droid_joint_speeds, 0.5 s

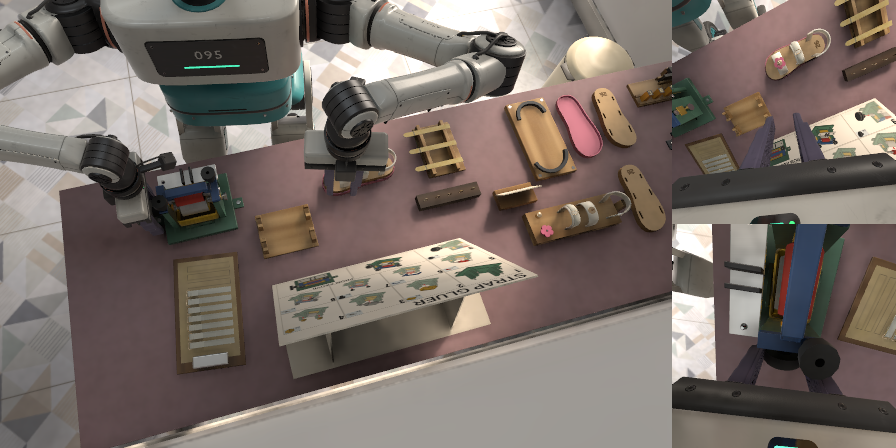R joints 105 46 -103 127 -84 83 -21, 347 -166 31, 0 -1 -100, 98 18 0, 55. L joints 110 53 -82 115 -68 107 61, 370 223 183, 0 1 -100, 9 100 1, 32. Torso joints 231. Base. Camera 727 153 999, -33 6 -94, 7 100 4

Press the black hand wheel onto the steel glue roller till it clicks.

[0.00, 0.10, -0.01, 0.01, -0.01, 0.03, -0.08, 0.65, 0.00, -0.03, 0.00, -0.01, 0.00, 0.00, 0.02, 0.75, 0.000, 0.000, 0.001, 0.003]
